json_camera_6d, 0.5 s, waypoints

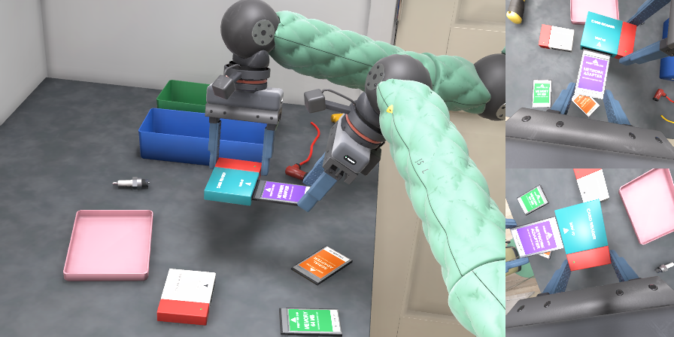R -20 -7 1259, -8 96 28, -98 -12 13, 70. L 84 32 1190, -53 67 52, 18 -50 85, 53. Camera 1570, 4 -86 -51
{"right": {"position": [-0.020, -0.007, 1.259], "rotation": [-0.162, 0.260, -0.952, -0.984, -0.121, 0.134], "gripper": 0.070}, "left": {"position": [0.084, 0.032, 1.190], "rotation": [-0.829, -0.540, -0.143, 0.181, -0.503, 0.845], "gripper": 0.053}}

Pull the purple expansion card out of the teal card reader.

{"right": {"position": [-0.020, -0.008, 1.259], "rotation": [-0.162, 0.259, -0.952, -0.984, -0.121, 0.134], "gripper": 0.060}, "left": {"position": [0.111, 0.036, 1.187], "rotation": [-0.830, -0.539, -0.143, 0.180, -0.502, 0.846], "gripper": 0.043}}
